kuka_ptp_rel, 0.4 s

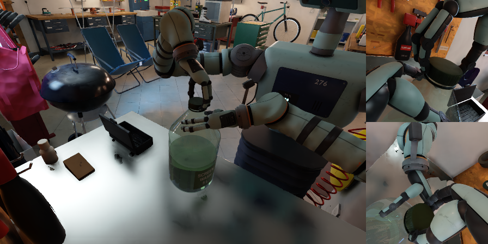R joints 54 67 -10 118 142 -111 26, 393 -215 298, 0 0 -100, 34 94 0, 42, tips 12 11 104, 17 66 105, 3 65 105. L joints 82 23 -69 111 40 -58 150, 392 -214 244, -15 -88 -45, -98 17 0, 81, tips 15 7 104, 20 -85 106, 6 -93 102. Torso joints 280. Camera 785 24 544, -67 -49 -56, -61 79 4

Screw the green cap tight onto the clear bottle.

R: PTP_REL {A1 -1.04, A2 2.15, A3 0.42, A4 4.10, A5 -6.78, A6 3.35, A7 10.07}
R: GRIP(26.3)
R: SET_thumb({thumb_x -0.2, thumb_y 4.5, thumb_z -3.2})
R: SET_index({index_x 0.6, index_y -5.6, index_z -2.7})
R: SET_middle({middle_x -0.6, middle_y -5.2, middle_z -1.3})
L: PTP_REL {A1 -0.13, A2 0.05, A3 -0.04, A4 0.03, A5 -0.12, A6 0.07, A7 -0.01}
L: GRIP(68.7)
L: SET_thumb({thumb_x -0.1, thumb_y 1.3, thumb_z -0.1})
L: SET_index({index_x -0.1, index_y -1.5, index_z 0.1})
